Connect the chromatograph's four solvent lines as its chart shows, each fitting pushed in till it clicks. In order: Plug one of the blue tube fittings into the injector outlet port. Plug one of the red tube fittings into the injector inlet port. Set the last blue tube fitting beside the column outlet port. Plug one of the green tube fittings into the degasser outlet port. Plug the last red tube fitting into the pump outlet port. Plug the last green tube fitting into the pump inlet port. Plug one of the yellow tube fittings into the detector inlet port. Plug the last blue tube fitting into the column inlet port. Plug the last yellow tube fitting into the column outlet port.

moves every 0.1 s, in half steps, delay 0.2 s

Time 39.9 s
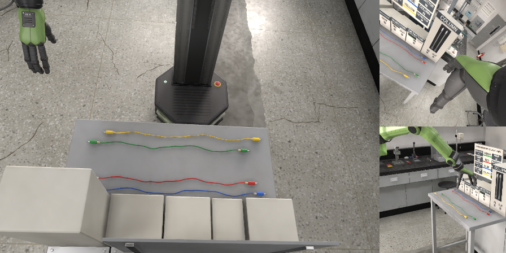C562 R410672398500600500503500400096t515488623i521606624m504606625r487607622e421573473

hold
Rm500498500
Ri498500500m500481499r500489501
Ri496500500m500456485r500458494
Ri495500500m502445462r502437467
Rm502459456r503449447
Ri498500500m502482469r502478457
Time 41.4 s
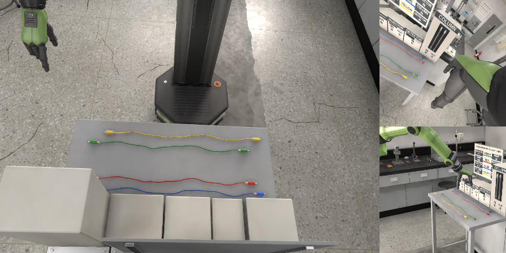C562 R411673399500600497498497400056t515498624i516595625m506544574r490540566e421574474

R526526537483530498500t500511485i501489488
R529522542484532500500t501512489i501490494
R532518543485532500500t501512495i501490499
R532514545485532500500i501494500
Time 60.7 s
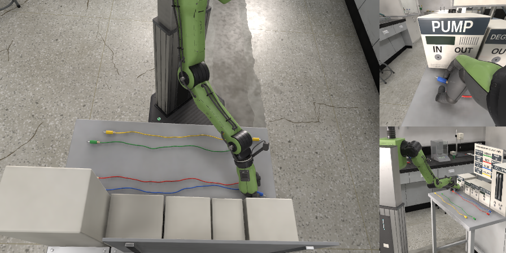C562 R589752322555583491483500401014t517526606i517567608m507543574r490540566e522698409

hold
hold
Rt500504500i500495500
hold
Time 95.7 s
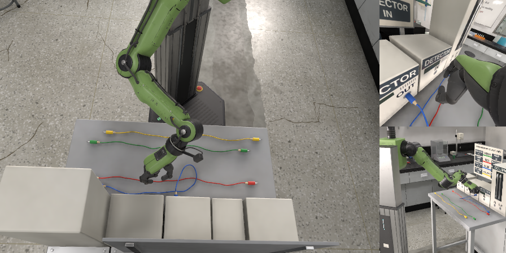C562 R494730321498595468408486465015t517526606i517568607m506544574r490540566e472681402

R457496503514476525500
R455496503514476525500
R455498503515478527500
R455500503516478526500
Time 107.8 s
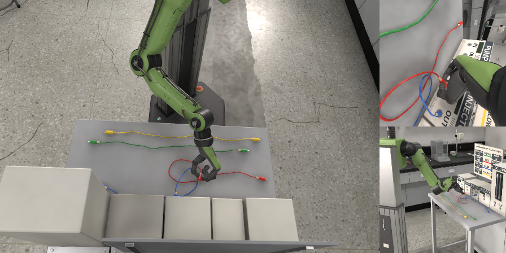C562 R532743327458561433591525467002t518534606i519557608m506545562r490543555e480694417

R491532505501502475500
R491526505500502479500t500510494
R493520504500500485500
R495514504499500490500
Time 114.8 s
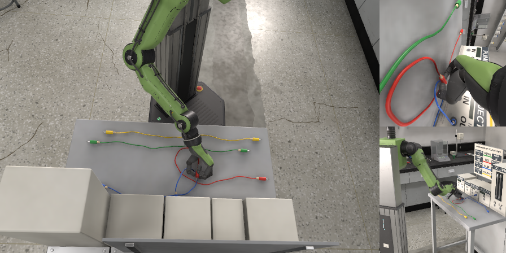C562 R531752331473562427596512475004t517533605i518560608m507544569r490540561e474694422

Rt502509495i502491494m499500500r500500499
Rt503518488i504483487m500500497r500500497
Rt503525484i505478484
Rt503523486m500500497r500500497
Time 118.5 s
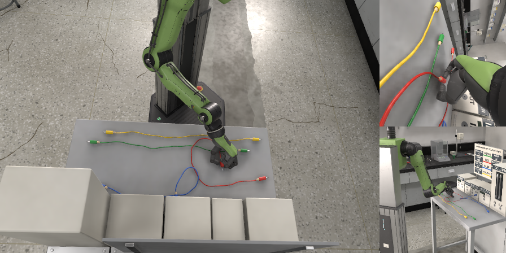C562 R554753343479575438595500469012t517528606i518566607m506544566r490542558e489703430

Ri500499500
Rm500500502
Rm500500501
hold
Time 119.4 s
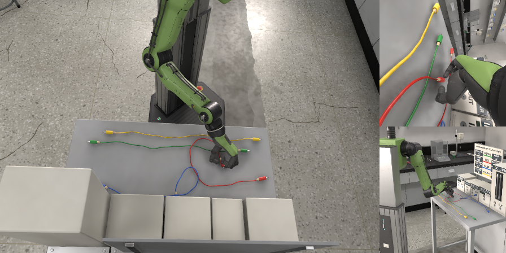C562 R554749344479575437595500469014t517526606i517568607m506543574r490540566e488702430

R499484504
hold
hold
hold
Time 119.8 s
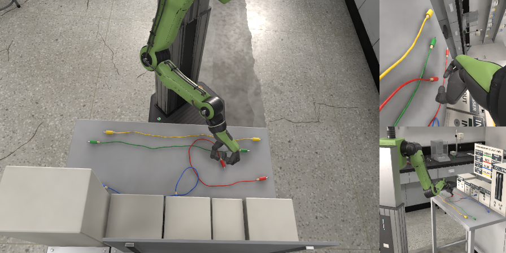C562 R554746345479575437595500469014t517526606i517568607m506543574r490540566e487702430

R500500500500500500500
hold
hold
hold
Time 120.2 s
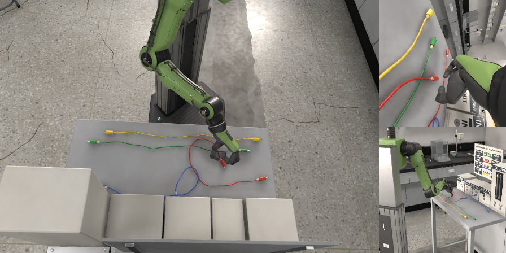C562 R554746345479575437595500469014t517526606i517568607m506543574r490540566e487702430

hold
R500480500500502500500
R502458499498502501500
R502436499496502501500
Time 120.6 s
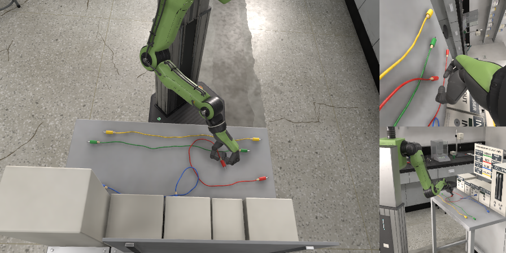C562 R554746345479575437595500468014t517526606i517568607m506543574r490540566e487702430

R502426499496502501500
R500424500496504501500
R500430500496504501500
R500444500
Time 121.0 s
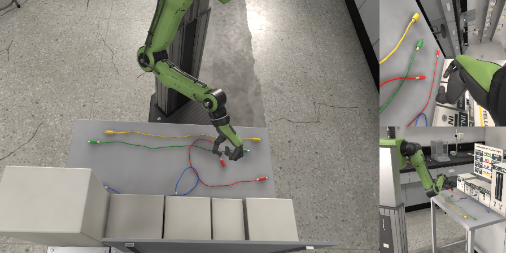C562 R554732345478574436594500467014t517526606i517568607m506543574r490540566e485700427

R500456500498502501500
R500476500
hold
hold
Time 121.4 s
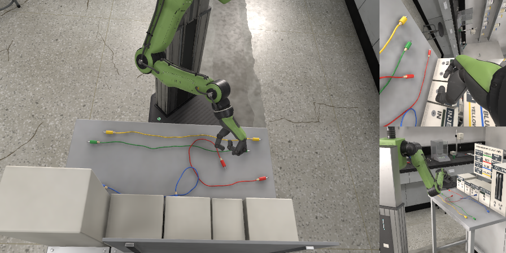C562 R554721345476572435594500465014t517526606i517568607m506543574r490540566e483699423

R499498498500500500500 B500500501
B500500510
R500500500 B500500526
R502500501 B500500545
B500500559
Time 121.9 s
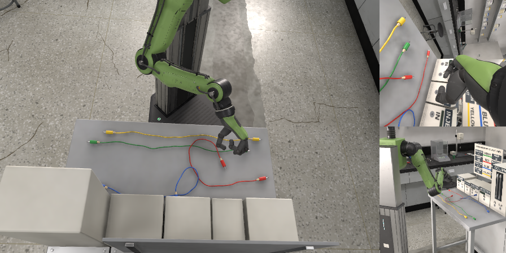C562 R556721345477572435594500466014t517526606i517568607m506543574r490540566e484698423

R504500501 B500500566
B500500565
B500500558
B500500545
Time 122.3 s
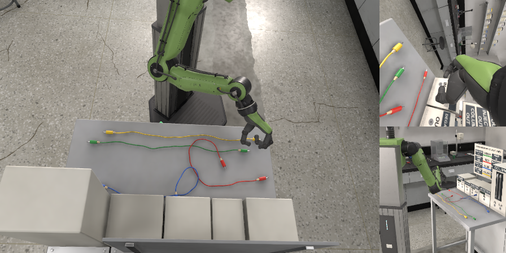C562 R584721353490572432599500485014t517526606i517568607m506543574r490540566e499699415

B500500528
R498500500
R496500498
hold
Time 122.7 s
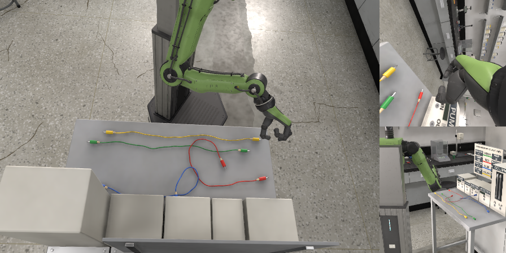C562 R597721358496572431600500494014t517526606i517568607m506543574r490540566e506699412

hold
hold
hold
R486512498498498500500
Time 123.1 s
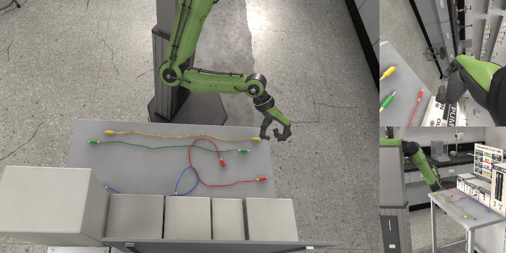C562 R596721358496572431600500494014t517526606i517568607m506543574r490540566e506698412

R468524494496494500500
R448536488494490498500
R436544484494486498500
R426550480496482500500
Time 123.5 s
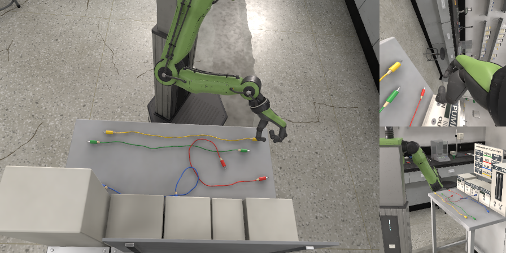C562 R592724357498571429600500497014t517526606i517568607m506543574r490540566e501697411

R422552478498478502500
R418548474502476502500
R418544472504476502500
R426538474506476504500
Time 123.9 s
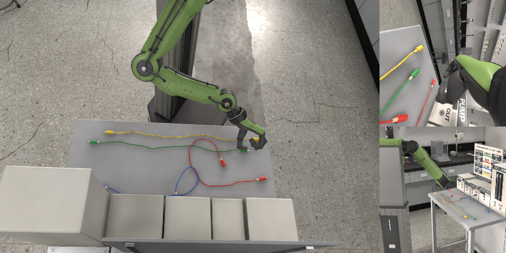C562 R575735352509569428599500513014t517526606i517568607m506543574r490540566e480678401

R434530478504478504500
R448520482504482504500
R458514484504488504500
R472508490504492502500
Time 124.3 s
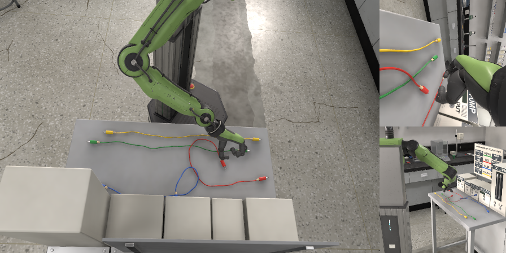C562 R562742347518572433596502527014t517526606i517568607m506543574r490540566e474667394

R484504494502496502500
R492502498
hold
R498500500
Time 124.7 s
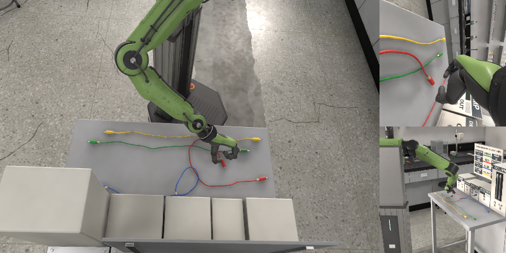C562 R557743345520573435595502532014t517526606i517568607m506543574r490540566e473661391

hold
R500500500
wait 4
R502498502
hold
hold
hold
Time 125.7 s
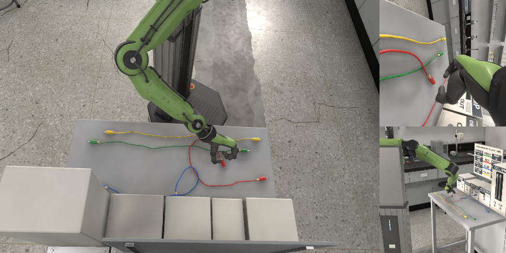C562 R557744345520573435595503532014t517526606i517568607m506543574r490540566e473661391

R498508500498498498500
R498518502496500496500
R500528506494504494500
R502532508496506494500
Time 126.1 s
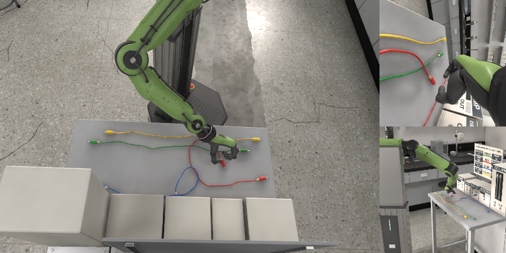C562 R557745345521573435595502532014t517526606i517568607m506543574r490540566e473661391

R502530506498508496500
R500522502498510500500
R500518500500508502500
R500514502500506500500
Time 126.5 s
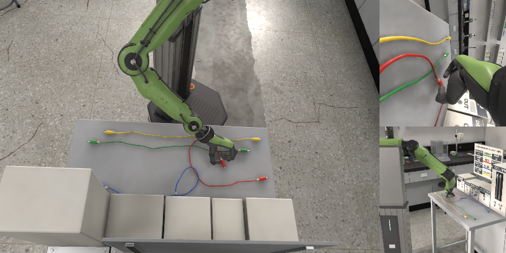C562 R557751346520570432596499527014t517526606i517568607m506543574r490540566e474671399

hold
R500502500500502500500
hold
hold
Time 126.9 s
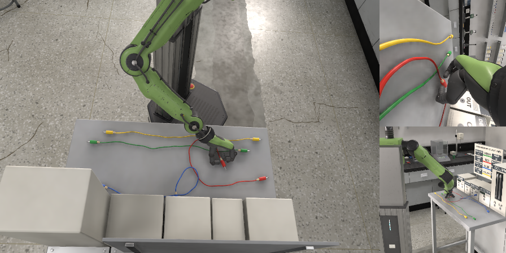C562 R557753346517570431597500524014t517526606i517567607m506543574r490540566e475674402

R500498500t501504501i501496501
R500496500500498500500
Rt501504500i501495500
R500498500t500503500i500495500
Ri500495500
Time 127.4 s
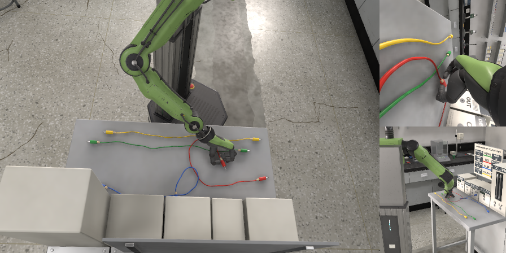C562 R557752346517570431597500524009t517529607i518564608m506543574r490540566e475674401

Rt500502500i500495500
Rt500503500i501495500
Rt500503500i501495500
Rt501503498i501495497
